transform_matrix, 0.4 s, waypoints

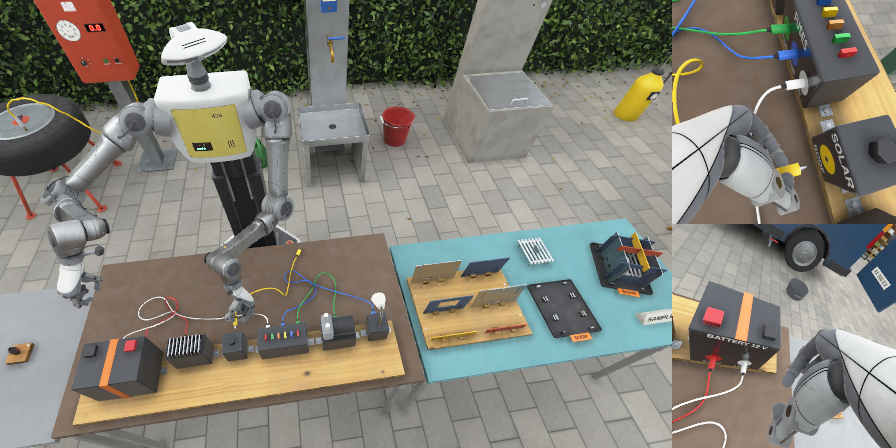R 597 -405 1074, -15 8 -99, 88 -45 -17, 12, tips 16 31 122, 18 70 124, 7 47 80, -11 43 71. L 666 -4 861, 51 -51 -69, 2 -80 61, 0, tips 18 -38 122, 19 -60 123, 7 -49 67, -11 -47 60. Base. Camera 1229 276 2114, -60 10 -79, 16 99 1
right matrix: 0.454 0.878 -0.152 0.597 0.891 -0.447 0.078 -0.405 0.001 -0.171 -0.985 1.074; gripper: 0.012; thumb: 0.016 0.031 0.122; index: 0.018 0.070 0.124; middle: 0.007 0.047 0.080; ring: -0.011 0.043 0.071
left matrix: 0.862 0.019 0.506 0.666 0.319 -0.796 -0.515 -0.004 0.393 0.605 -0.692 0.861; gripper: 0.000; thumb: 0.018 -0.038 0.122; index: 0.019 -0.060 0.123; middle: 0.007 -0.049 0.067; ring: -0.011 -0.047 0.060
base: 0.000 0.000 0.000

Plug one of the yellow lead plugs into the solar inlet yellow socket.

right matrix: 0.454 0.878 -0.153 0.598 0.891 -0.447 0.077 -0.404 -0.001 -0.171 -0.985 1.075; middle: 0.006 0.047 0.080
left matrix: 0.856 0.032 0.515 0.683 0.337 -0.791 -0.511 -0.005 0.391 0.612 -0.688 0.856; thumb: 0.021 -0.067 0.106; index: 0.024 -0.035 0.106
